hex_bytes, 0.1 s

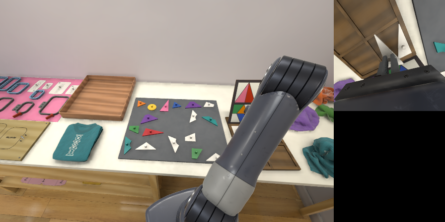R 428 620 479, 0 100 0, -97 0 23, 10. Base. Camera 690, 0 73 69, 100 0 0

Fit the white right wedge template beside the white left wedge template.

7EC7AC840808801736FFF800800800
